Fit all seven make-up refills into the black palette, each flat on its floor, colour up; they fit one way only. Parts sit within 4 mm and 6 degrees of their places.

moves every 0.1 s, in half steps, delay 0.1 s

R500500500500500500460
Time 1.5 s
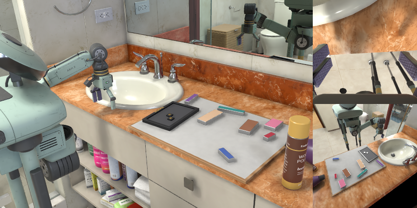C524 R433653596500600500565500424120e357625561

R507494502500498500460e505484496
R515482507500496500460e516472498
R537470519500494500460e539464509
R562460530500490500460
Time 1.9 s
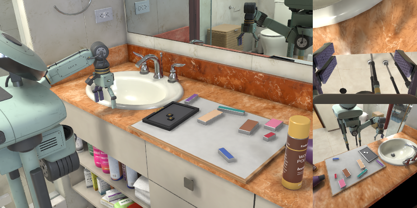C524 R435650597500600500567500426103e358622560

R580462537500488500460
R587466540502488499460
R588478542502488499460e593478528
R591484545502488499462e598482524
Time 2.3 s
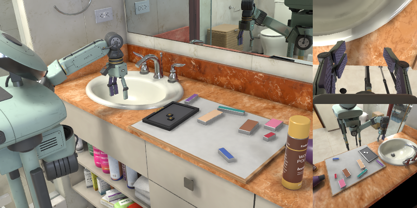C524 R452643605500600500573500431066e375616566

R589492544502488499500e599490521
R588498542502488499500e598498517
R575504536502488499500e585500511
R560508531502490499500
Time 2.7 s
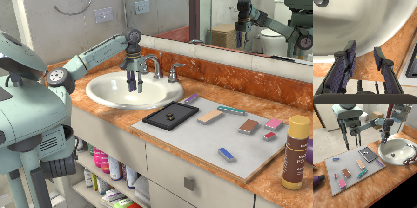C524 R470641614500600499578500438033e396614571

R542510523502492499500
R524508514502494499500
R511506507
hold
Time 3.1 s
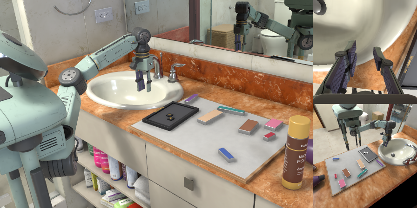C524 R478643619500600499582500442033e408615572

hold
hold
hold
B505495500
B512488500
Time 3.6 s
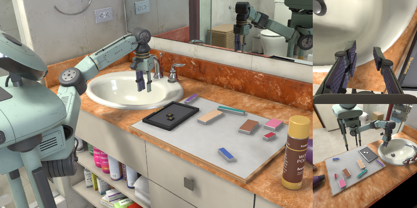C524 R478643619500600500582500442033e408615572

B521479500
B527472500
B533466500
B537463500
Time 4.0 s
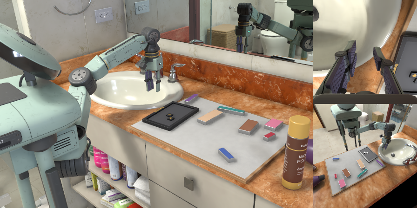C524 R491643618500600500582500442033e418615572

B539461499
B539461499
B537462500
B534466500
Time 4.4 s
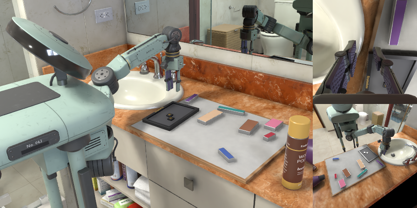C524 R514643616500600500582500442033e441615570

R500500500 B529472500
B522479500
B513487500
hold
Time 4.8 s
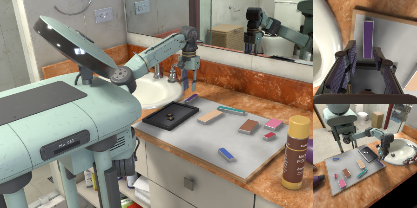C524 R531643615500600500582500442033e459615569

hold
hold
hold
hold
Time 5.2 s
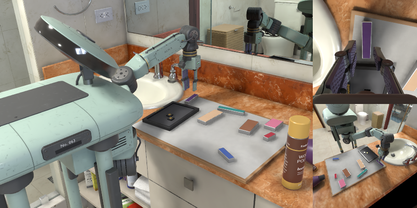C524 R531643614500600500582500442033e461615568

hold
hold
R504518501
R509538501
R506546500
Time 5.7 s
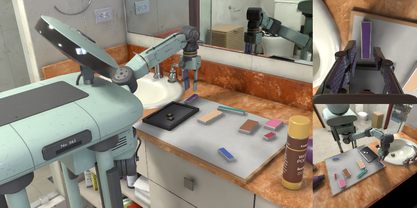C524 R531644614500600500582500442033e460615569

R502542499
R498534501
R498526501500500500487
R500516500
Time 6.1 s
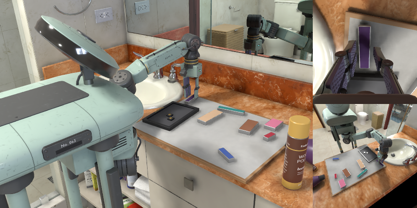C524 R532653614500600500582500442033e458620571

hold
R500502500
R500502500500500500492
hold
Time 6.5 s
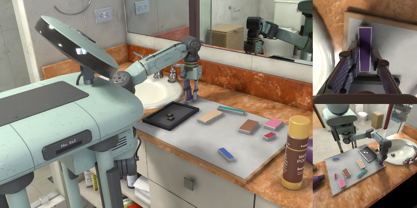C524 R532655615500600500582500442022e458621571

hold
hold
R500500500
R500488500e502488495
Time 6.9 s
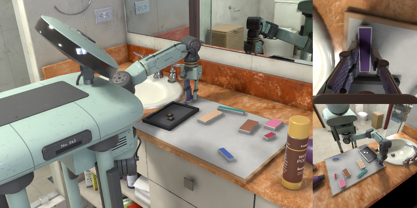C524 R532655615500600500582500442022e458621571

R499476498e504482492
R493462488e497478491
R483460472500502500500e479480489
R468468448500504500500e450480486
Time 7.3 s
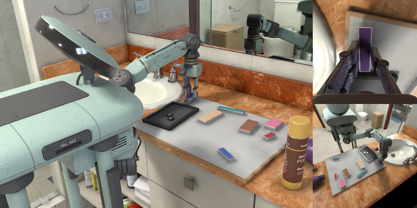C524 R531650613500600500582500442022e458618570

R454478427500504500500e429484486
R445492414498504501500e415492484
R444506412496504501500e417498482
R452516422498504501500e428502484
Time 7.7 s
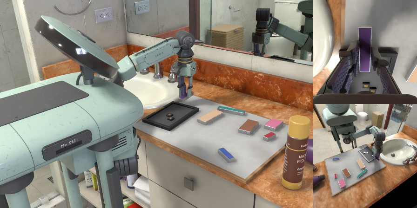C524 R523646600500600501580501440022e444615567

R463516439498504501500e446506488
R475512460496504501500e467506491
R485510478
R494506489498502501500
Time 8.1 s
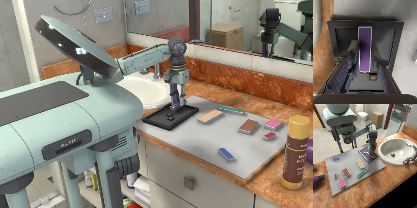C524 R515649586500600501578501438022e432615563

hold
hold
R501502502
R501506502
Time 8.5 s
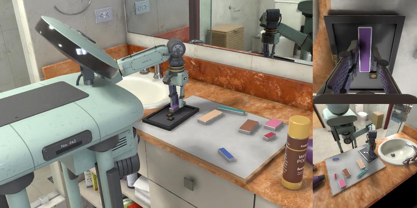C524 R514649585500600500578500437022e431616563

R501510502
R500512500
R500512500
R500510500
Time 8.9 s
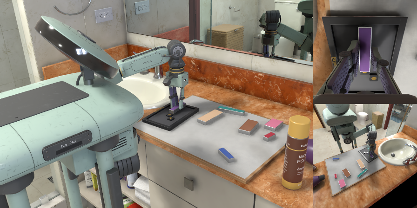C524 R514651585500600500578500437022e431617564

R500506500
hold
hold
R500500500500500500510
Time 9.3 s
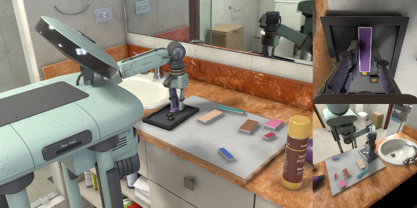C524 R514653585500600500578500437022e430617564

R500500500500500500506
hold
hold
R500498500
R500494500
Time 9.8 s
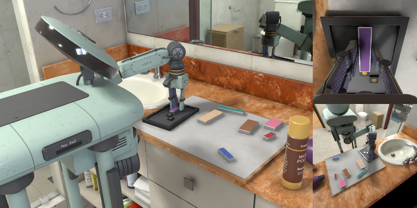C524 R514653585500600500578500437028e430617564

R501486497500500500529
R507482491500502500500
R517480481500504500500
R531484463500506500500e523480498
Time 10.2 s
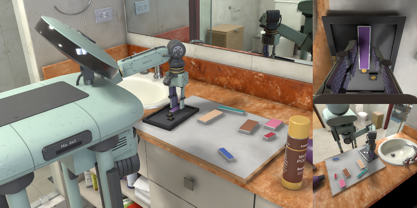C524 R515650584500600500577500437032e431616564

R545488447500506500500
R554494438500508500500
R558498436500508500500
R559502434500508500500
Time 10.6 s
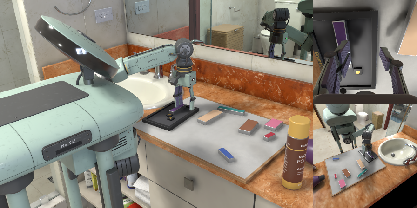C524 R523648575500600500574500433057e438613564

R557504434499508498500e555510516
R547506447499506498500e549516516
R536508459500506500500e539508509
R524506472500506500500e525500504
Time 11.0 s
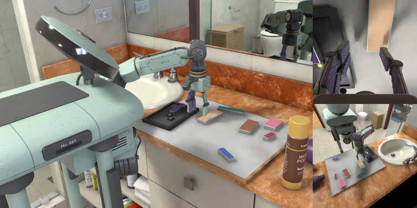C524 R535648562500600500571500429057e449614567

R513504484e513498502
R506502493
hold
hold
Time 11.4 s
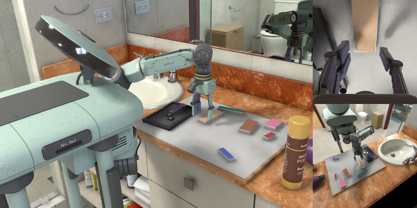C524 R539649558500600501569500427057e452613567

hold
R499512503
R499524503
R499526503
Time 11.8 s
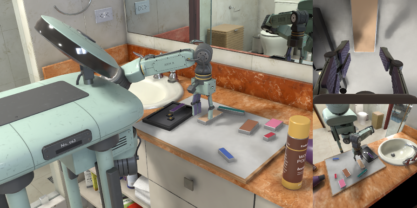C524 R539650557500600500569500427057e452614568

R500520500500500500487
R500512500
R500506500
hold
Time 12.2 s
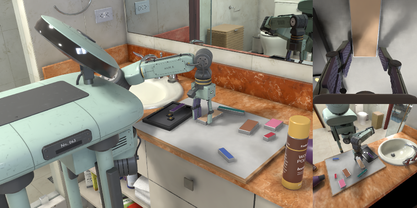C524 R539654558500600500569500427050e452616569

R500500500500500500492
hold
hold
hold
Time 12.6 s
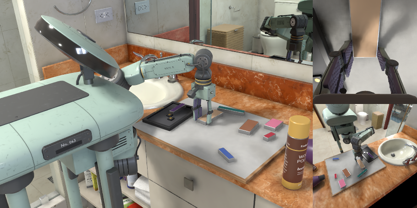C524 R539655558500600500569500427046e452616569

R500498500
R500488500
R498474501
R488464507e488484490
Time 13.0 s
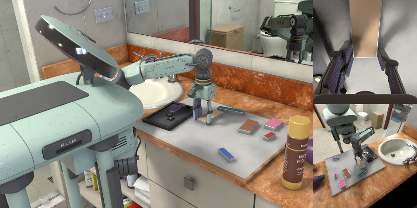C524 R539654558500600500569500427046e452616569

R471460515500498500500
R445466529500494500500
R423476541500492500500
R409490548500492500500e415514489
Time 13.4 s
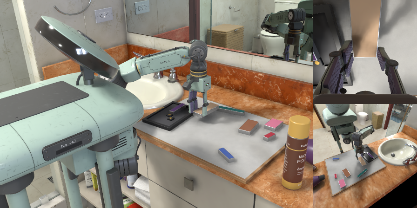C524 R532646561500600500570500429046e447613567

R404498552500492500500e414518485
R402502551500492500500e417524483
R404506552499492503500e421528482
R420508542501494502500e438522482
